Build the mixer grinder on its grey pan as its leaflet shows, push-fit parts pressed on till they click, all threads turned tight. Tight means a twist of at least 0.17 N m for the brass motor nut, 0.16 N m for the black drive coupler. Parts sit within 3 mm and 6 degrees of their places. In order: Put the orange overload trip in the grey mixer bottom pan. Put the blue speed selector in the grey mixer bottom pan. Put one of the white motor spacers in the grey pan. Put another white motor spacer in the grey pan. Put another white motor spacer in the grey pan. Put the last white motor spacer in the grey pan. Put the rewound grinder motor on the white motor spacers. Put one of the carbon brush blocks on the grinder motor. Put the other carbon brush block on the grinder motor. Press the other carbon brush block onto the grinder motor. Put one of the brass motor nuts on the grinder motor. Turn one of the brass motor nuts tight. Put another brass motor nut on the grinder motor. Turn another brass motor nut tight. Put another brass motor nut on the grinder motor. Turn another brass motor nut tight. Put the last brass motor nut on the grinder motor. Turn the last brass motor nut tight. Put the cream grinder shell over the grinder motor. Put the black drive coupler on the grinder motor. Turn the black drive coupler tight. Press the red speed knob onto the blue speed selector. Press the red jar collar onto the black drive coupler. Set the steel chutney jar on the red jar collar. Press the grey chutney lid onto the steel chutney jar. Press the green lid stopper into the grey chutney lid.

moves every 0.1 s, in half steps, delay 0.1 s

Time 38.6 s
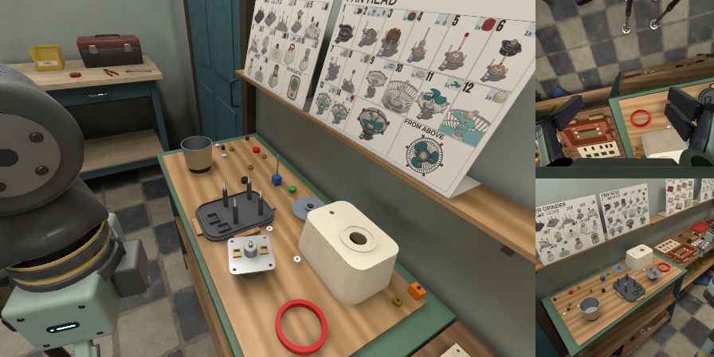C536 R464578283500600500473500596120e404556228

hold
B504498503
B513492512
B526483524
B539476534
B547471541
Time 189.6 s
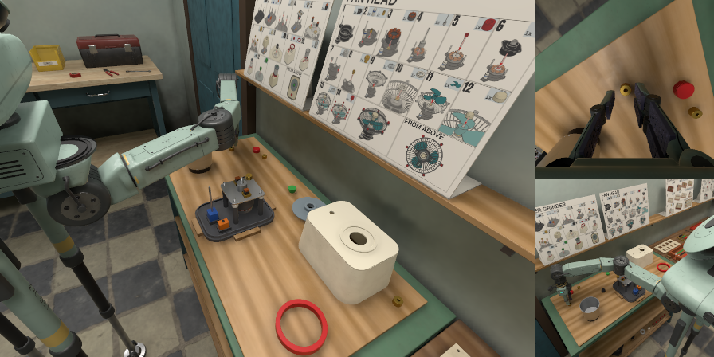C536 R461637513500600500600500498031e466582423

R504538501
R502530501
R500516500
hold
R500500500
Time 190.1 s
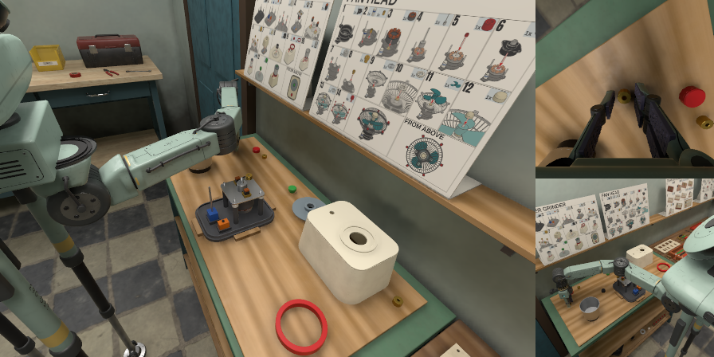C536 R462644513500600501600500498031e467585423

hold
R500500500500502500480
R500500500
hold
hold
hold
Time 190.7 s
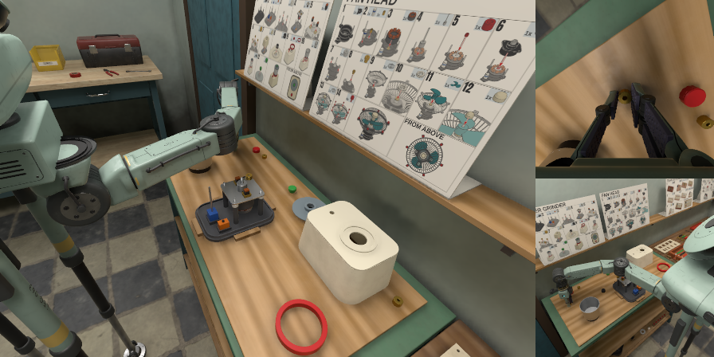C536 R462644513500600501600500497020e467585423

hold
R500498500
R500486500
R500472494500494500500
R502460465500472500500
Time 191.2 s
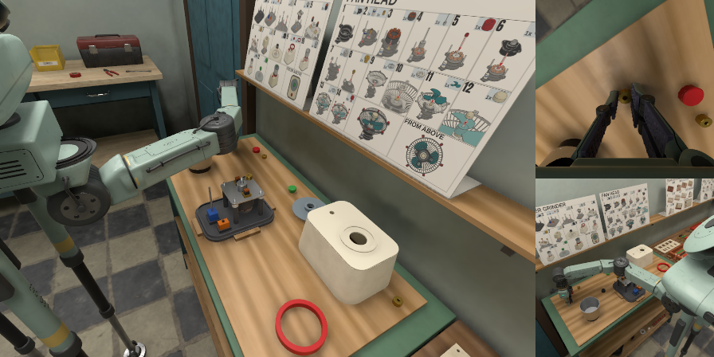C536 R462642513500600501600500498020e467585423

R505456430500446500500
R508456400499424502500e559486412
R507458385497412501500
R507460377497404501500
R509460371497400501500
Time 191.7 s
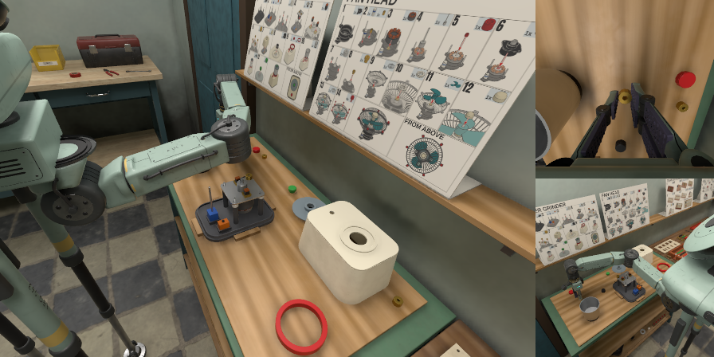C536 R464631492501600501584499554020e478580405

R509462369496400501500
R509464369496398499500e524482382
R507466370497398501500e515476379
R508464368497398501500e504466373
R507466370497400501500e495472375
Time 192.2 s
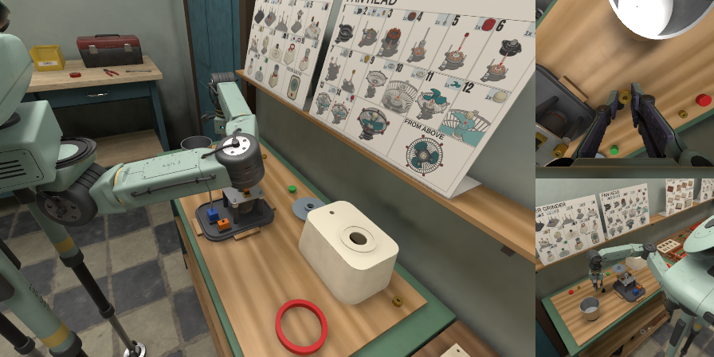C536 R466622458500600501510499600020e487576374

R507468370497400501500e484470371
R508468373497402501500e478484376
R508468375497404501500e467482377
R505476389497414501500e461482389
R506482408497428501500e460482408
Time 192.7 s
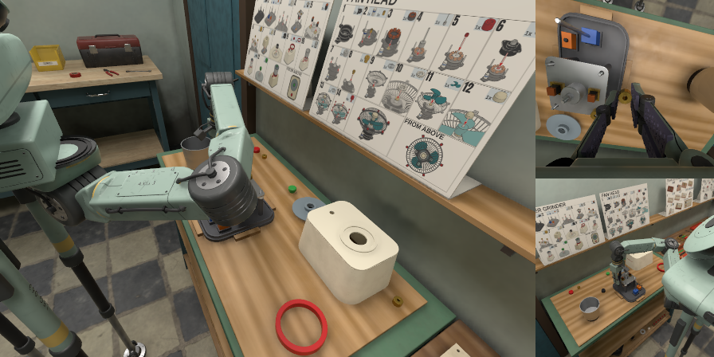C536 R468614425500600501430499572020e483571340

R503494444497458501500e476492450
R502506480497484501500
R501508498
hold
R500500500
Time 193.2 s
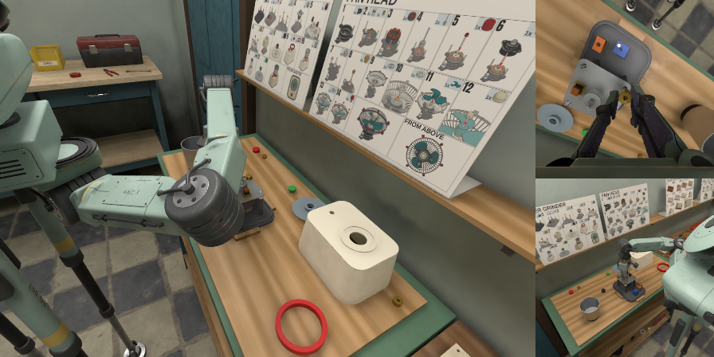C536 R469613416499600499414499551020e478569328

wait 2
R499508497
R499514496
R499516496
R501516498
R500518500
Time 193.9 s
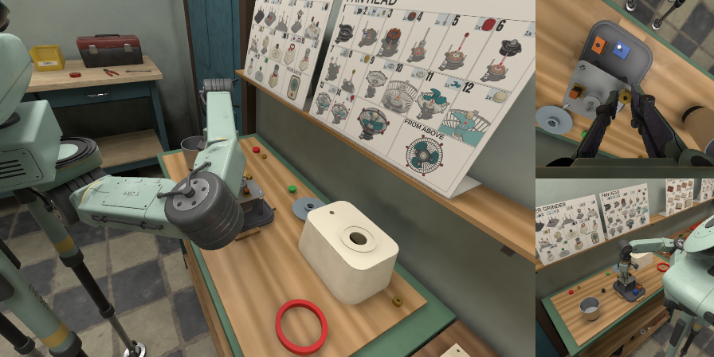C536 R469616415499600499414499551020e478571327

R500518500
R500512500
hold
hold
R500504500500548500500
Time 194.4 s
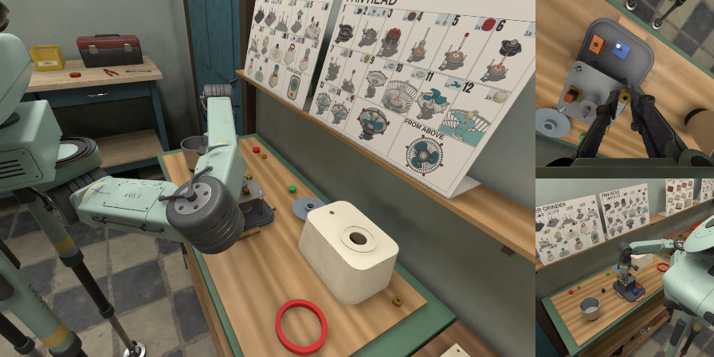C536 R469618415499600500414499551019e478572327

R498504499498598499500
R498504499498620499500e477444493
R498504499498624499500
R500504500498624499500e488472498
R499504502498622499500e505508504
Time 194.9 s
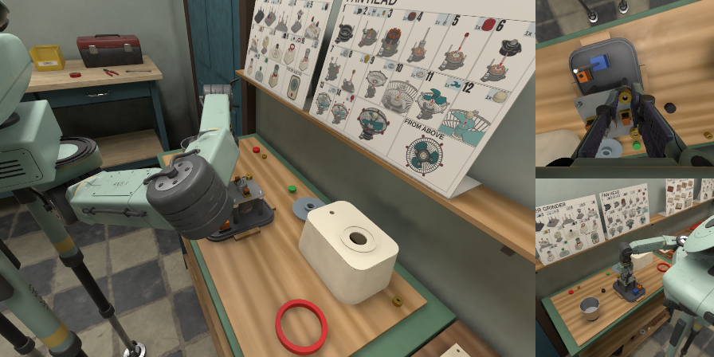C536 R469619415499600500485500599019e474562325

R499504502498622499500e503504503
R499504502500622500500e501502503
R499504502500624500500e502504501
R501504503500624500500e499498502
R501502503498622499500e501500503
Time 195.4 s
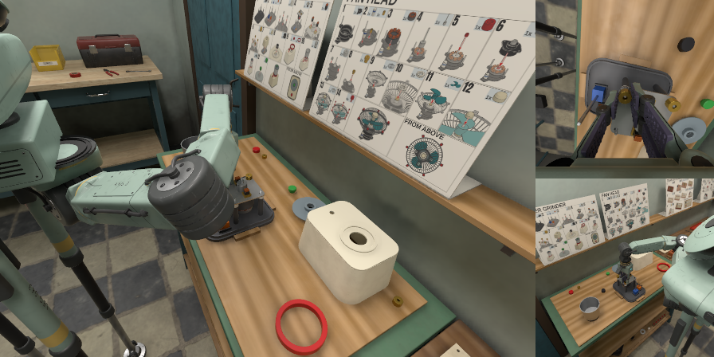C536 R469619416499600500582501557019e474562326

R501502503498622499500e499494502
R501502503500622500500e502502501
R501502503500624500500e500500500
R503502503498624499500e501500503
R504502501498624499500e504508501
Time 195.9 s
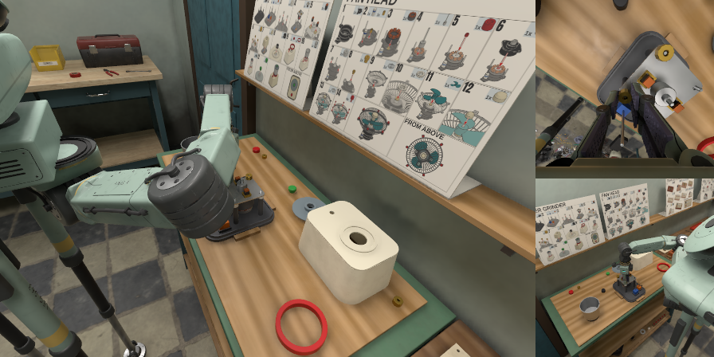C536 R469619416499600499583501444019e474562326

R504502501499624497500e500500500
R504502501499624497500e500500500
R504502501499624497500e500500500
R503502499498622499500e498496499
R503502499498622499500e501500498
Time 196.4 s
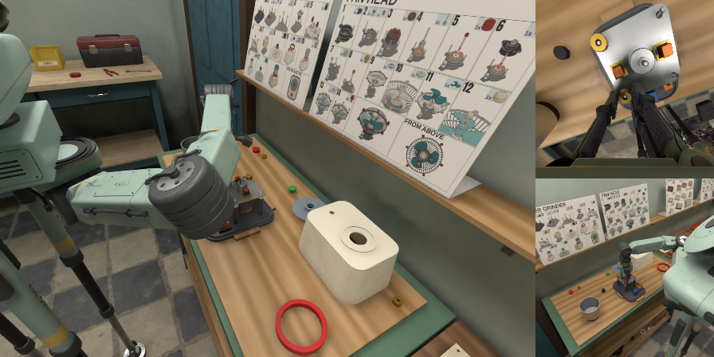C536 R469619416499600500497500400019e474562326

R503502499498622499500e496492499
R503500499498624499500e488474498
R503500499498616499500e494486500
R503500499498574499500
R503500499498528499500
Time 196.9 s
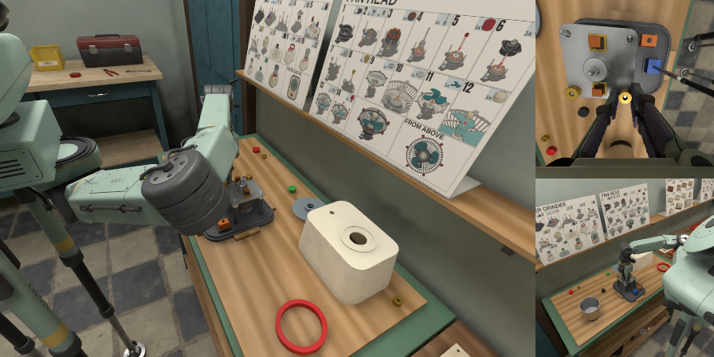C536 R469619416499600500412499452019e473560325

hold
hold
R503500499500500500510
R503500499500500500505
hold
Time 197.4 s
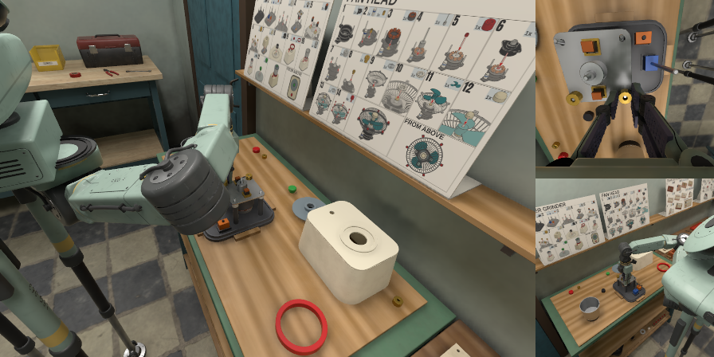C536 R469619415499600500410499457023e473559325

R500500500
R500500500500492500500
R499500502500450500500e513528504
R499500502500406500500
R497500503500382500500
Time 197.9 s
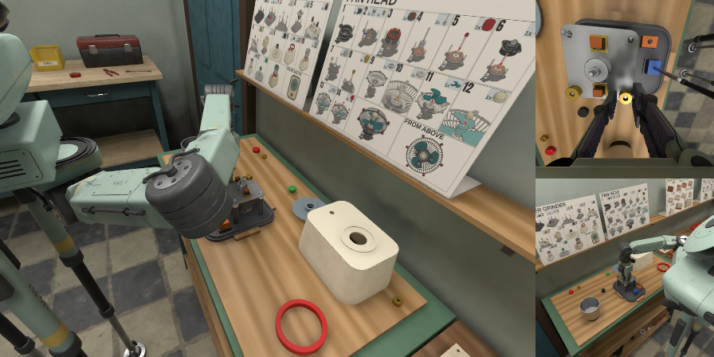C536 R469619416499600500422499437025e474561325

R497500501502376501500e524558510
R497500501502376501500e517542507
R498502499500376500500e508518502
R498500499500378500500e499494502
R500500500500376500500e502502501
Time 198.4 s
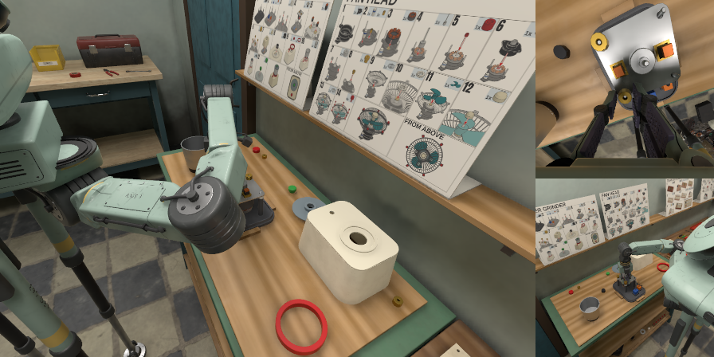C536 R469619416499600499532500405025e478572327

R500500500502376501500e497494497
R500502500502376501500e501506498
R501500498502378501500e498498499
R500500500502376501500e500502500
R500500500500376500500e499494497
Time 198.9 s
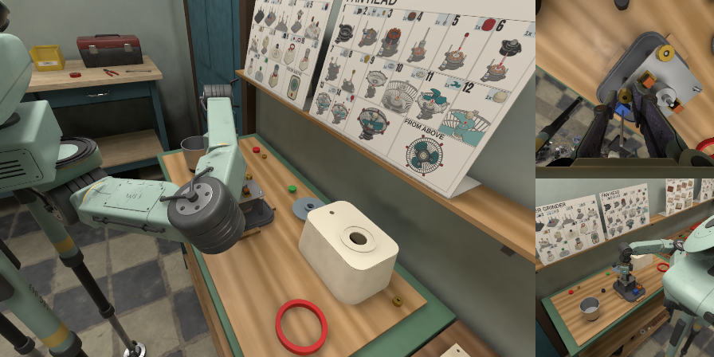C536 R469619416499600500597501476025e478573327

R498500499500378500500e503506499
R501500498500376500500e501502498
R500500500502376501500e497494497
R500500500502376501500e499500502
R500500500500376500500e499496502
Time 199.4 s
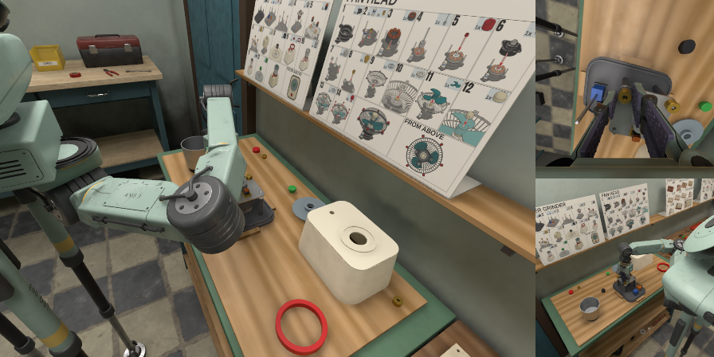C536 R469619416499600500564501577025e478572327

R502500501500378500500e503506503
R501500498500376500500e499498497
R500500500501376503500e501504498
R500500500502378501500e496492499
R501500503502378501500e503506503
